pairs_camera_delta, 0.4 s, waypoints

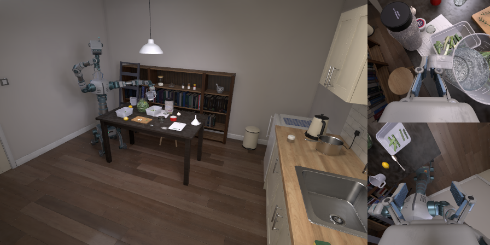R -1095 -571 2441, -4 91 40, -78 23 -58, 96. L -436 -429 2899, 47 86 -19, -79 31 -52, 6. Base. Camera 1022, 3 -92 -40

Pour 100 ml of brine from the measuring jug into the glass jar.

R: position x=+0 y=+0 z=+0 rotation rx=+0.0 ry=+0.1 rz=-0.1 | L: position x=-19 y=-27 z=-28 rotation rx=+6.0 ry=+3.8 rz=-8.1 grip=-6 | base forward=+0 left=+0 turn_left=+0.0
